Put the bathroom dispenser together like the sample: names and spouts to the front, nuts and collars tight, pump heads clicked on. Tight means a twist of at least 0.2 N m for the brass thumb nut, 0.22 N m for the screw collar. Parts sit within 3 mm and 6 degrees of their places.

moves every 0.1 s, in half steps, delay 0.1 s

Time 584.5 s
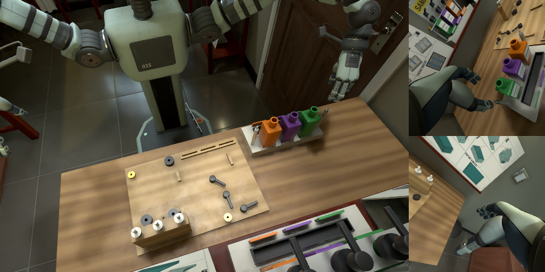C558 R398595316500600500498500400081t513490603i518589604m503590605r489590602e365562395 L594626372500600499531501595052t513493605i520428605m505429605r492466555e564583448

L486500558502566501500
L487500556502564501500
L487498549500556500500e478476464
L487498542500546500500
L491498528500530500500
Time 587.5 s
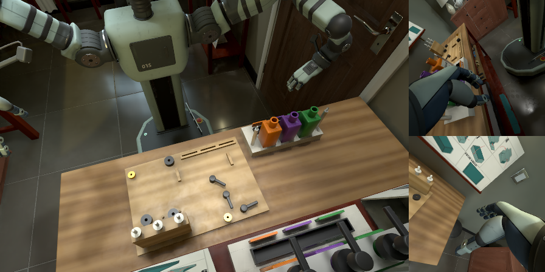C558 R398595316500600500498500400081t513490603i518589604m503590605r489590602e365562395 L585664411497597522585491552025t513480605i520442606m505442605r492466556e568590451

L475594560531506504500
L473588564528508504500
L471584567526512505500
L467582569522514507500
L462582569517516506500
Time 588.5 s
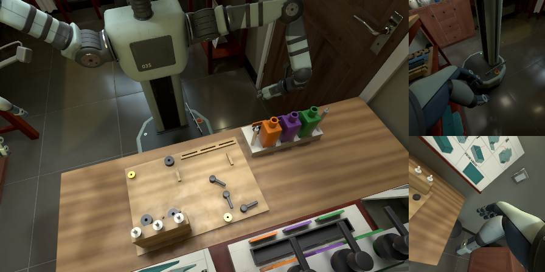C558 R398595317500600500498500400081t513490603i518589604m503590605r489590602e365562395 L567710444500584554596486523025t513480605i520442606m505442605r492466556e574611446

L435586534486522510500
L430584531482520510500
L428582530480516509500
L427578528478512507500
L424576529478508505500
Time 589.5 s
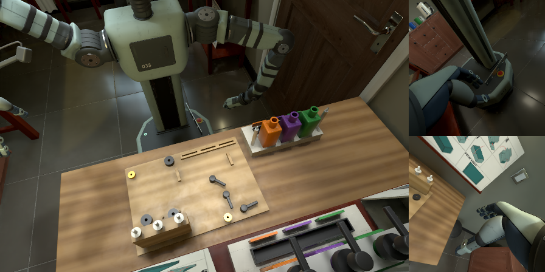C558 R397595316500600500498500400081t513490603i518589604m503590605r489590602e365562395 L531751458499597526600500504025t513480605i520442606m505442606r492466556e573638442

L407554537478480497500
L407546537479474496500
L408538538479468496500e460582550
L414536537483466494500
L415538535487468494500
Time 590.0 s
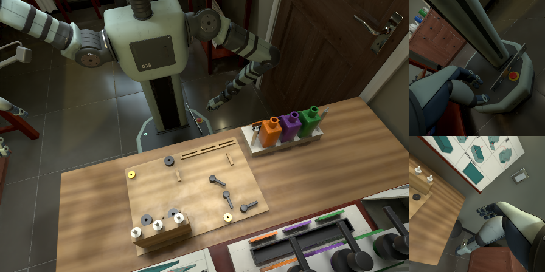C558 R397595316500600500498500400081t513490603i518589604m503590605r489590602e365562395 L505766467498600505596500527025t513480605i520442606m505442605r492466556e562664452

L420548524491476496500
L427562517
L440566508
L453556505
L468540505
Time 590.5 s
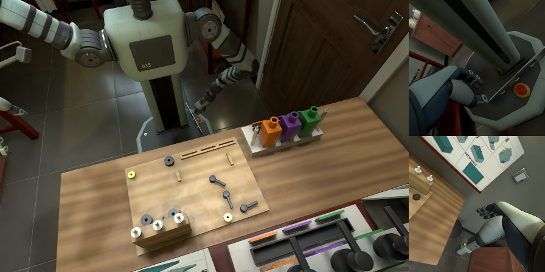C558 R397595316500600500498500400081t513490603i518589604m503590605r489590602e365562395 L488779472500600500592500540025t513480605i520442606m505442606r492466556e547679457

L481526504
L489514502
L494506501
hold
L500500500
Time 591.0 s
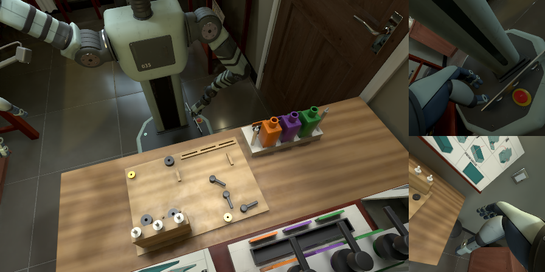C558 R397595316500600500498500400081t513490603i518589604m503590605r489590602e365562395 L483785472500600500592500540025t513480605i520442606m505442606r492466556e540684458

hold
hold
hold
L503500499
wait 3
L497516505t500496499i500502499m500502499
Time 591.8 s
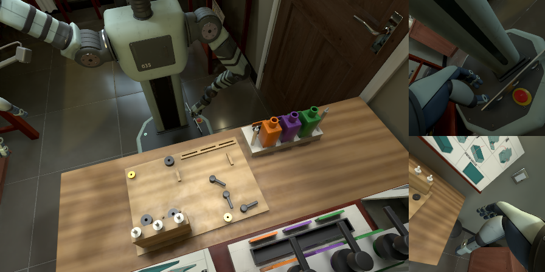C558 R397595316500600500498500400081t513490603i518589604m503590605r489590602e365562395 L483785472500600500592500540025t513480605i520442606m505442605r492466556e541684458

L495534508t500491498i500504499m500504499r500500498e471514519
L491552513498498499500t500497500i500501500m500501500r500500499
L492564516t500495499i500502500m500502500
L491564513t500503501i500499501m500499501r500500501
L495558508
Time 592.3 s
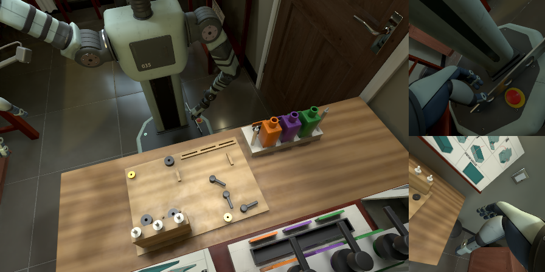C558 R397595316500600500498500400081t513490603i518589604m503590605r489590602e365562395 L481799475500600499591500541016t513473604i520445605m505445605r492466555e526690465

L496548502498500499500i500499500m500499500
L499534502e416510534
L503524499t500501500e434504521
L504516501t500499500i500502500m500502500e446502510
L504510505501500498500t500495499
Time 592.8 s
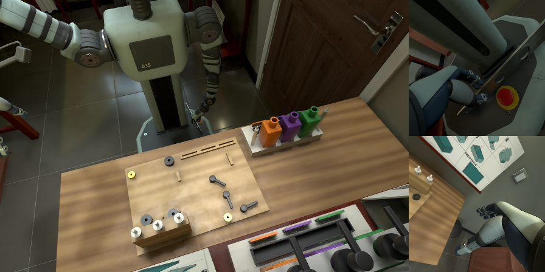C558 R397595316500600500498500400081t513490603i518589604m503590605r489590602e365561395 L481807475500600499591500541019t513477605i520445605m505444605r492466555e506693472

L502508504t500498500i500501500m500501500
Li500501500m500501500
Lt500501500
L501502498
Lt500496500i500503500m500503500
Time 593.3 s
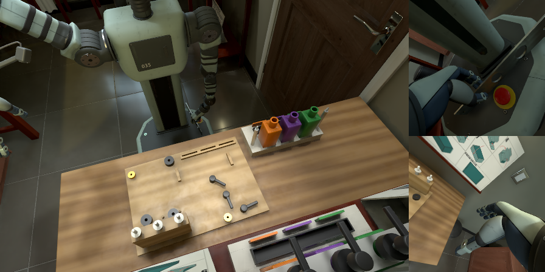C558 R397595316500600500498500400081t513490603i518589604m503590605r489590602e365562395 L481808476501600500591499541016t513474605i520446605m505446605r492466555e503693472

Lt500495500i500505500m500505500
Li500505500m500505500
Lt500495500i500505500m500505500
Lt500496500i500505500m500505500
Lt500496500i500505500m500505500
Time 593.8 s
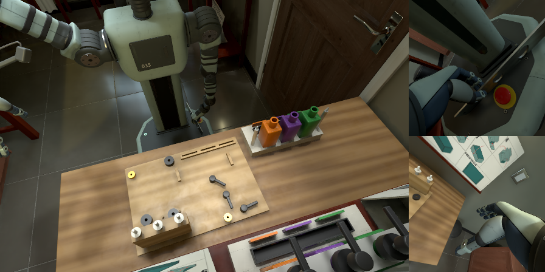C558 R397595316500600500498500400081t513490603i518589604m503590605r489590602e365562395 L481808476501600499591499541003t513468605i520453606m505453606r492466555e503693472

Lt500499500m500502500
Lt501487495i499505498m499505497r500500499
Lt503475488i497510495m499510494r500500497
Lt504468482i496514492m499513491
Lt504471483m499514491
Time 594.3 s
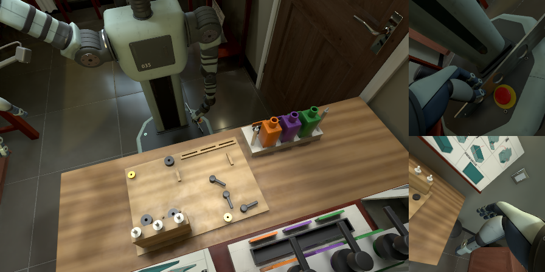C558 R397595316500600500498500400081t513490603i518589604m503590605r489590602e365562395 L481808476501600500591499541000t513465604i520454605m505455605r492466553e503693472

Lt504472484i496516492m499515491r500500498
Lr500500498
L499500502r500500498
hold
Lr500500498
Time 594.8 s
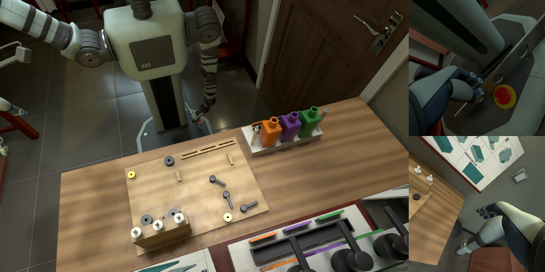C558 R397595316500600500498500400081t513490603i518589604m503590605r489590602e365562395 L481808476501600499591499541000t513465604i521455605m505455605r492466550e503693472

hold
L502498501
L502492501i495516492r500499498
L502488501501502498500e513498509
L500484500e517498506
L489482491496498502500e531502485
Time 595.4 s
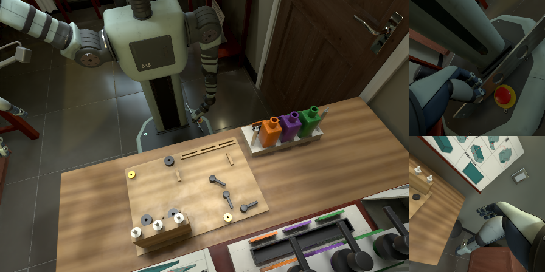C558 R397595316500600500498500400081t513490603i518589604m503590605r489590602e365562395 L482807476502600500592498540000t513465604i520454605m505455605r492465548e505693473

L493478496498498503500i496517492r500499499e553504458
L506478506e554504447
L514480507e545502453
L508478503
L508474498
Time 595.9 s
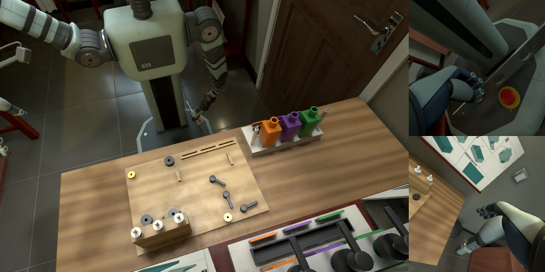C558 R397595316500600500498500400081t513490603i518589604m503590605r489590602e365562395 L482802475501600499591499541000t513465604i522455605m505455605r492464547e517693462

L509472494
L510472495
L505480496
L503492499
hold
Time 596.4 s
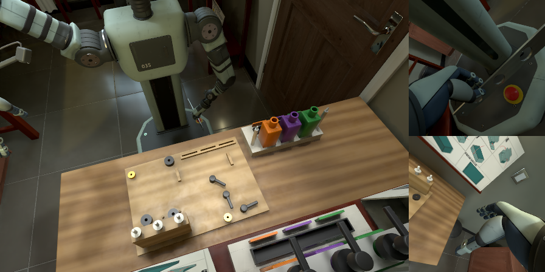C558 R397595316500600500498500400081t513490603i518589604m503590605r489590602e365562395 L484796474501600499591499541000t513465604i522455605m505455605r492464547e524692454

hold
hold
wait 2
L499500502
Li494517491r500499500
L497500501
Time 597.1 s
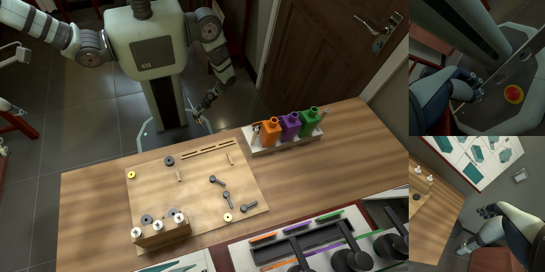C558 R397595316500600500498500400081t513490603i518589604m503590605r489590602e365562395 L484796474501600499591499541000t513465604i521455605m505455605r492464547e524692454

hold
hold
L509496489502498504500
L520490477504494505500
L530486462505492508500
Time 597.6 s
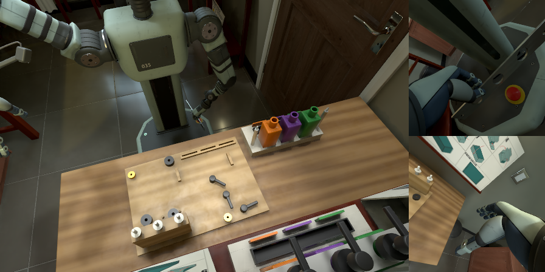C558 R397595316500600500498500400081t513490603i518589604m503590605r489590602e365562395 L485795472499600500591501542000t513465604i519455605m505455605r492463547e526692452

L533484457503492509500
L539480447503492509500
L542476439503490509500
L548472431503488509500
L550468427504488512500
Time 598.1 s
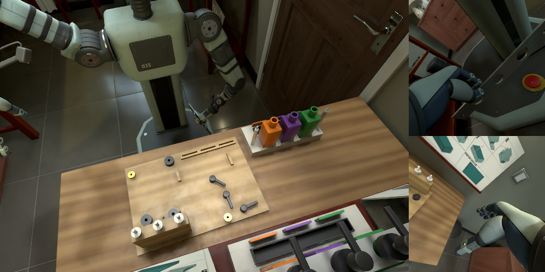C558 R397595316500600500498500400081t513490603i518589604m503590605r489590602e365562395 L495789457491600503586506550000t513465604i519455605m505455605r492463547e536687442

L552464420502488511500
L551462418503488509500e549458458
L546458418503486509500t504473485e548454460
L542454417504484512500e544452462
L531448420506480513500
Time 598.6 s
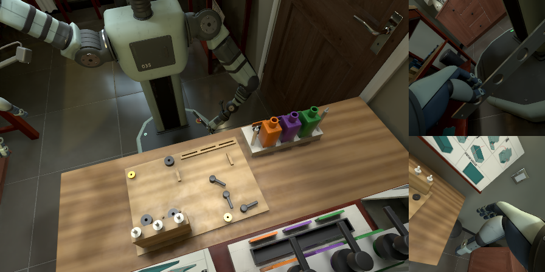C558 R397595316500600500498500400081t513490603i518589604m503590605r489590602e365562395 L507779436481598504579513560000t513465604i519455605m505455605r492463547e548676430

L519444419508474517500
L504444428511472519500
L493446441513472520500
L482446450512474522500
L476448456512474525500
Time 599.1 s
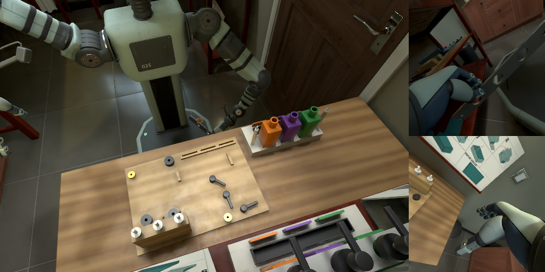C558 R397595316500600500498500400081t513490603i518589604m503590605r489590602e365562395 L508765419463593507559518579000t513465604i519455605m505455605r492463547e555664423

L470448461514476526500
L468448465517478525500
L465448470519480526500
L462446470517480528500
L460446474517480528500t503473485
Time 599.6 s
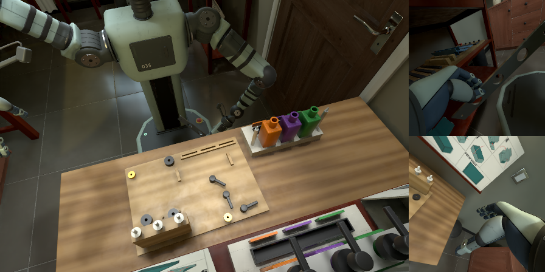C558 R397595316500600500498500400081t513490603i518589604m503590605r489590602e365562395 L499752410443582511540516590000t513465604i519455605m505455605r492463547e558659421

L460444474519482529500
L458444477519484529500
L455442478519486529500
L454440479519488529500e507484497
L453438481521490530500
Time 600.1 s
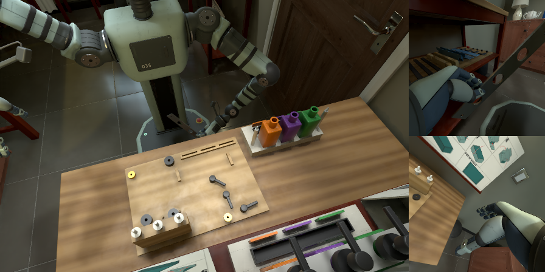C558 R397595316500600500498500400081t513490603i518589604m503590605r489590602e365562395 L487737404423562513523508597000t512465604i519455605m505455605r492463547e560654419

L452434483521492530500
L450432484520494532500
L449426483520496532500
L445422486520500532500
L444416487515504531500
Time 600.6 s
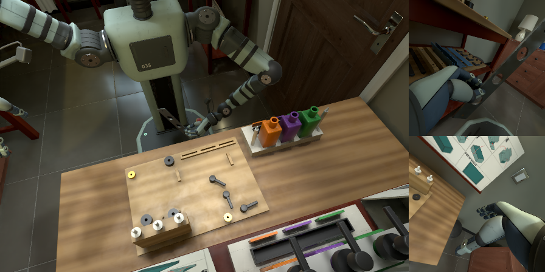C558 R397595316500600500498500400081t513490603i518589604m503590605r489590602e365562395 L472716399407532518517494598000t512465604i519455605m505455605r492463547e560649415

L446414491510506528500
L448414495507508526500
L453418495504510524500
L471446498502506516500
hold
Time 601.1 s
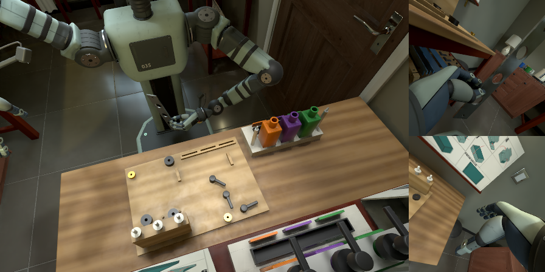C558 R397595316500600500498500400081t513490603i518589604m503590605r489590602e365562395 L460696397404511526525492597000t512465604i519455605m505455605r492463547e558645410

L499496502499500502500
hold
L497494501499500502500
L482464498497504508500t503473486
L467428493495508516500
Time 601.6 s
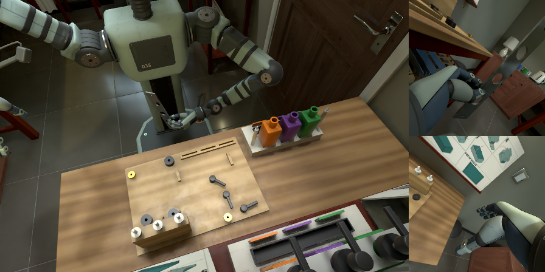C558 R397595316500600500498500400081t513490603i518589604m503590605r489590602e365562395 L459694397404510526525493597000t512465604i519455605m505455605r492463547e558645410

L460408488491508518500
L463404483487506516500
L470404476483504511500
L476404468480502509500
L480406461476500504500
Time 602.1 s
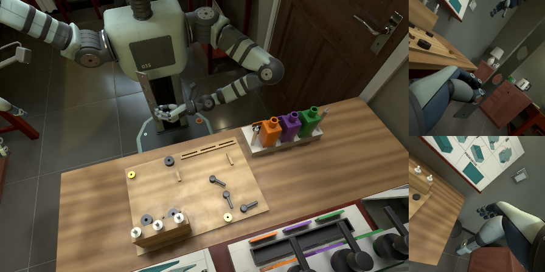C558 R397595316500600500498500400081t513490603i518589604m503590605r489590602e365562395 L450668392405501531531509595000t512465604i519455605m505455605r492463547e556635403

L485406454474496500500
L491410449473490494500e502434494
L493418445472486491500e500436500
L498428444473484487500e501436503
L503442444475482486500
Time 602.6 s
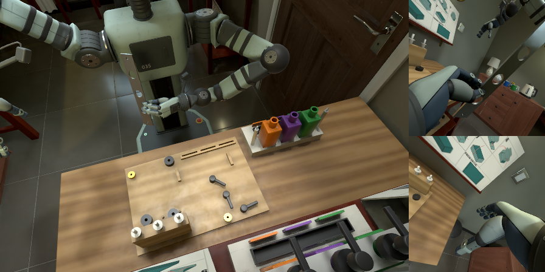C558 R397595316500600500498500400081t513490603i518589604m503590605r489590602e365562395 L447646377403513521524530592000t512465604i519455605m505455605r492463547e556618401

L508456448480480487500
L510470452482478484500
L513478454485478483500
L515482455487478484500
L517490456489478483500
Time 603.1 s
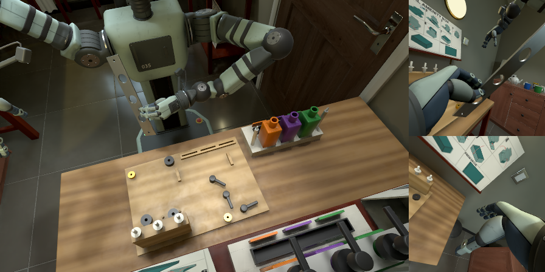C558 R397595316500600500498500400081t513490603i518589604m503590605r489590602e365562395 L450639363404529500512542590000t512466604i519455605m505455605r492463547e555607403

L518494457489478483500
L520498458489478483500
L522500459492478483500
L522504462495478482500
L525504466495478482500
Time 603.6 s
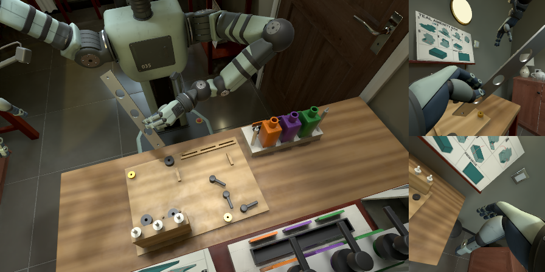C558 R397595316500600500498500400081t513490603i518589604m503590605r489590602e365562395 L455639351412542479502547588000t511466604i519455605m505455605r492463547e554600404

L526506467493478481500
L527508470493476481500
L529510471495476482500
L529512474497476483500
L531512477495476482500
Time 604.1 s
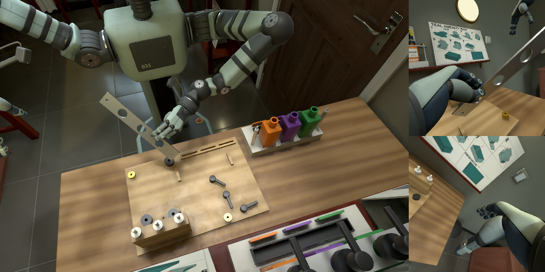C558 R397595316500600500498500400081t513490603i518589604m503590605r489590602e365562395 L463642342426554459492552585000t511466604i519455605m505455605r492463547e552596404

L532512480495476482500
L534512481496478481500
L534514484498476482500
L535514487498476482500
L535514490496476481500
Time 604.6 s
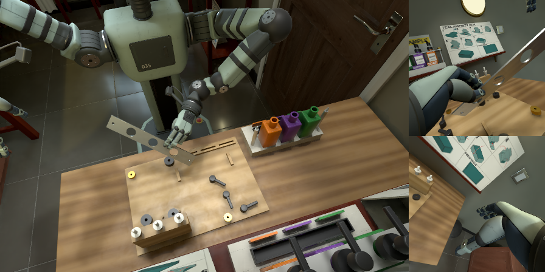C558 R397595316500600500498500400081t513490603i518589604m503590605r489590602e365562395 L473646336447563444483557580000t511466604i519455605m505455605r492463547e550593403

L537514491496476481500
L538518494496476481500e494502491
L540516497496476481500e494506491
L540518500496476481500e492504490
L541516503495478478500e486498488
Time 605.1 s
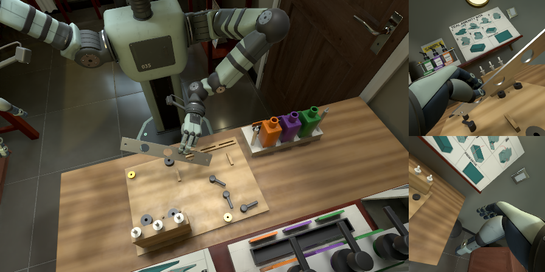C558 R397595316500600500498500400081t513490603i518589604m503590605r489590602e365562395 L484651334472568432477564574000t511466604i519456605m505455605r492463547e548593401

L542516506495478478500e481494485
L543516507495476478500e477492485
L542516508494476480500e476494482
L541514510494478480500
L540514512494480480500
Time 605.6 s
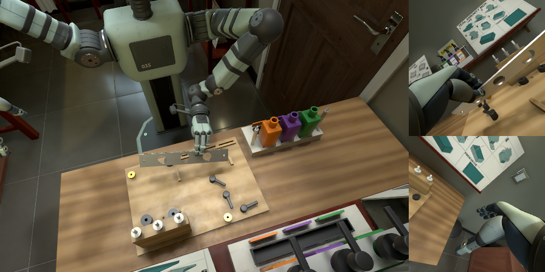C558 R397595316500600500498500400081t513490603i518589604m503590605r489590602e365561395 L495655335500568426476571566000t511466604i519456605m505455605r492463547e542591397

L536512514496482481500
L530510512497486483500
L524506511496488488500
L519504508497492491500
L511502505499496494500
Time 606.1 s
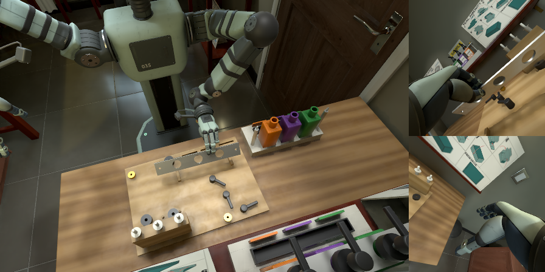C558 R397595316500600500498500400081t513490603i518589604m503590605r489590602e365561395 L503657337518564425479577561000t511466604i519456605m505455605r492463547e539591395

Lt505472486i497516492
L501498503
hold
Lt505472485i496514493m499516490
hold
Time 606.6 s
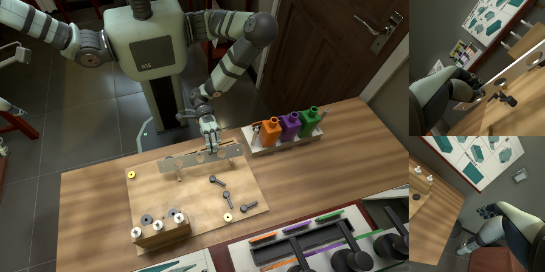C558 R397595316500600500498500400081t513490603i518589604m503590605r489590602e365561395 L504658337519564425479577560000t511466604i520457605m505455605r492463547e539591395

L501498503
hold
hold
L503512502499494504500
L505524503499488509500t506471485i496513493
L505534503500486512500
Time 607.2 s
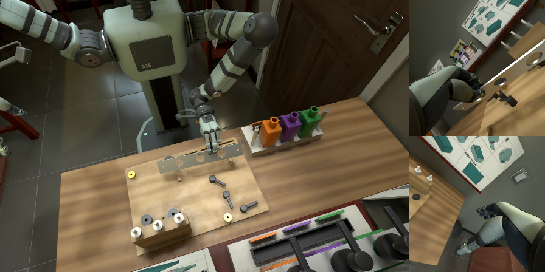C558 R397595316500600500498500400081t513490603i518589604m503590605r489590602e365561395 L504659337519564426476576560000t511466604i520457605m505455605r492463547e539595393

L504534505500486512500
L504532505501488510500t507472485i498515492
L504528505500490507500
L502522504
L501516503
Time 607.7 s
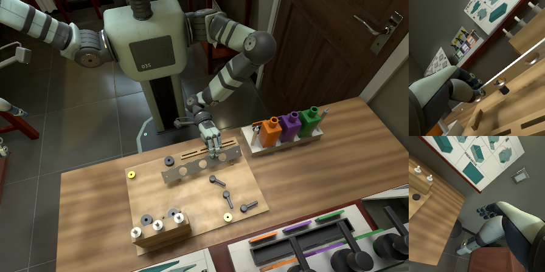C558 R397595316500600500498500400081t513490603i518589604m503590605r489590602e365561395 L505667338522566428464574557000t512466604i519457605m505455605r492463547e539603390

L499512502i496513493
L501508503
L502506501
L502504501
hold
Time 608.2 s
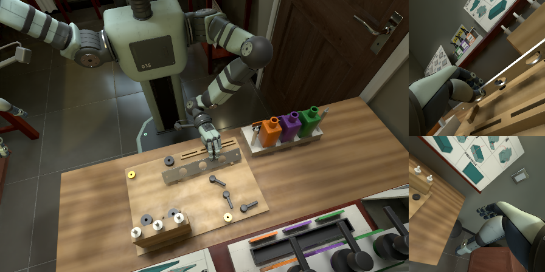C558 R397595316500600500498500400081t513490603i518589604m503590605r489590602e365561395 L505671338522566428463574556000t512467604i522458604m505455605r492463547e537605388

L501500503t504477489i495510495m499512493
Lt501492497i498503499m500504498
Lt500501500i501500500m499500500
Li501500500m499499500
Li501499500
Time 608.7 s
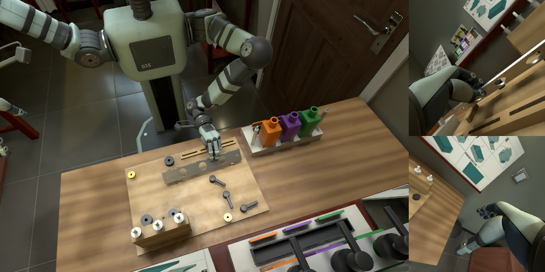C558 R397595316500600500498500400081t513490603i518589604m503590605r489590602e365561395 L505671338522566428463574556001t512469605i522457605m505454605r492463547e537605388

Lt500500499m500499500
Lt500502499i500497499m499497499
Lt501506500i500493500m499493500r500501502
Lt501506500i499492501m500494500r500502505
Lt501505500m500497500r500502505
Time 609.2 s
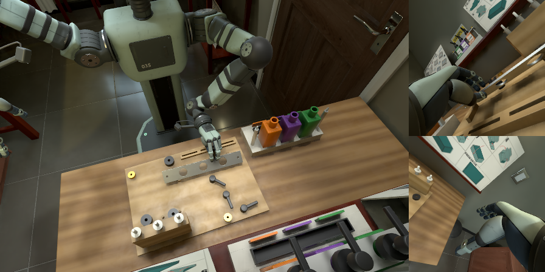C558 R397595316500600500498500400081t513490603i518589604m503590605r489590602e365561395 L505671338522566428463574556013t512474604i523450605m505447605r492465549e537605388

L501500503t501501500i498497501r500502505
L501504503502500501500r500501504
L499506504503500502500t500499500r500500503
L499508504505500503500t500499500r500500502
L498508506506500502500
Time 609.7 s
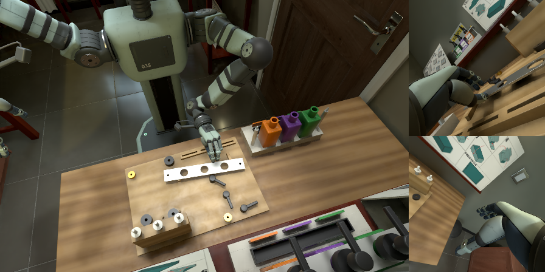C558 R397595316500600500498500400081t513490603i518589604m503590605r489590602e365561395 L505672338521567429462573558015t513475604i521447606m505447605r492466555e538606388

L499506509506500502500
L498504511508500503500
L498504511508500503500
L497502512506500502500
L497500512506500502500
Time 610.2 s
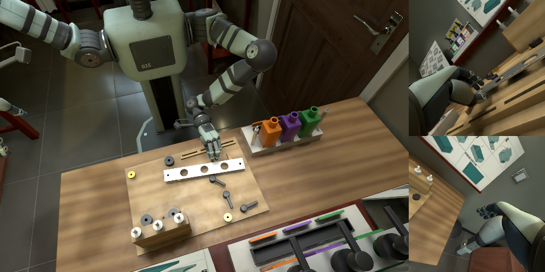C558 R397595316500600500498500400081t513490603i518589604m503590605r489590602e365561395 L504674340520572434461568562015t513475604i521447606m505447605r492466555e541608390

L497498515506500502500
L497498515505500503500
L497496515507500504500
L496490514509500504500
L498482511511500502500
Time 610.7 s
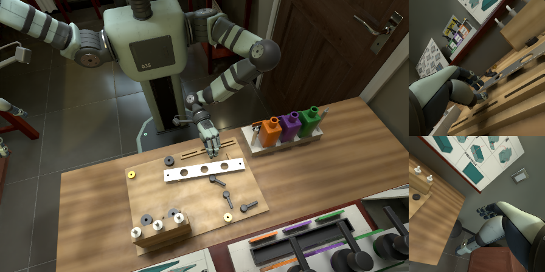C558 R397595316500600500498500400081t513490603i518589604m503590605r489590602e365561395 L503674344518577438459563566015t513475604i521447606m505447605r492466555e545610392

L497474508514500504500
L499470504516500505500
L501478503
hold
hold
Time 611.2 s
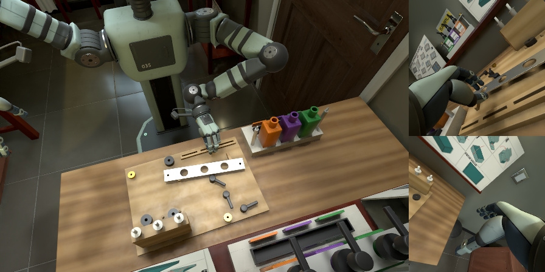C558 R397595316500600500498500400081t513490603i518589604m503590605r489590602e365561395 L503668345516583447457554572015t513475604i521447606m505447605r492466555e553618398

hold
L488494492496510499500
L476486482492520502500t500502500i499498499m500498500
L467480474486528503500t500505500i499494499m500494500
L464480472484530502500t500508500i500491500m500491500
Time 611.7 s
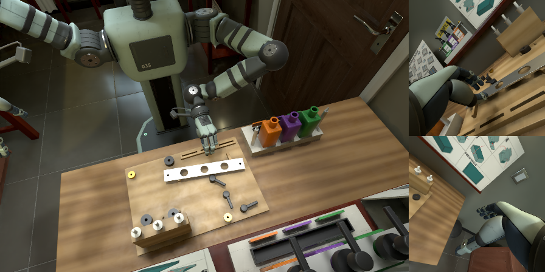C558 R397595316500600500498500400081t513490603i518589604m503590605r489590602e365561395 L498666341508580441466558574019t513476604i520445605m505445605r492466555e553614398

L463482473486530500500t500510500i500489500m500490500
L463486476490530501500t500511500i500489500m500489500
L464488479496532499500t500512500i500489500m500489500
L463492480498532499500t500509500i500492500m500492500e499486502
L466496483503532499500e522518517
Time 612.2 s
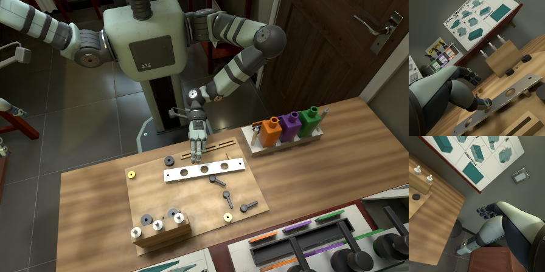C558 R397595316500600500498500400081t513490603i518589604m503590605r489590602e365562395 L488662334491575435487564576050t513492604i520429605m505429605r492466555e548602397

L467500481507532497500e534530522
L475502484512530496500e531518522
L478506486518528495500e513498513
L488508490526522493500e497476505
L498510489533514490500e484462499
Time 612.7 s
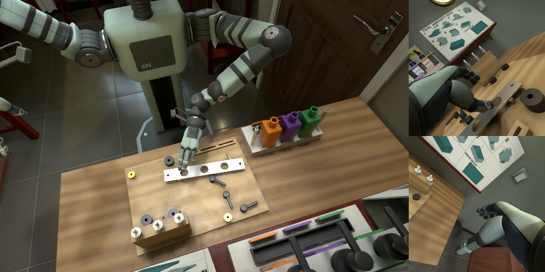C558 R397595316500600500498500400081t513490603i518589604m503590605r489590602e365561395 L481664330479584450510553584054t513494604i520427605m505427605r492466555e552603400

L511510490536504488500e476458494
L520508491536498488500
L528502494535490487500
L533500497535484487500
L535492501531478489500
